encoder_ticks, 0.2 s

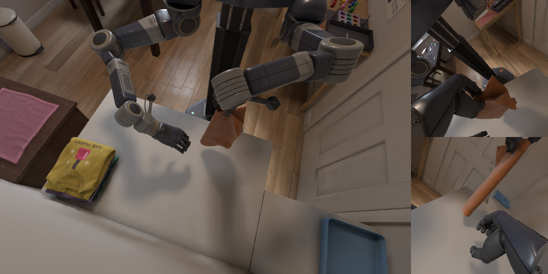R joints 65 74 -92 88 117 -65 -69, 460 -194 892, 3 18 -98, 14 97 18, 40, tips 15 19 124, 21 74 126, 4 75 125, -13 75 122, -28 77 109. L joints -5 113 -100 54 139 -115 -124, 417 -28 1090, 11 -2 -99, 98 -16 11, 1, tips 16 -42 122, 21 -58 126, 4 -57 125, -13 -52 122, -27 -53 109. Torso joints 547. Base. Camera 753 -114 1615, -41 4 -91, -7 99 7
2787,2891,998,3050,3384,1308,1259,40,15,19,124,21,74,126,4,75,125,-13,75,122,-28,77,109,1995,3333,913,2661,3627,741,632,1,16,-42,122,21,-58,126,4,-57,125,-13,-52,122,-27,-53,109,547,0,0,2048

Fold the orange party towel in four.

2787,2891,998,3050,3384,1308,1259,41,15,19,124,21,75,126,4,75,125,-13,75,122,-28,77,109,1995,3332,913,2661,3627,741,632,0,17,-53,118,21,-49,122,4,-53,123,-13,-52,122,-27,-53,109,547,0,0,2048
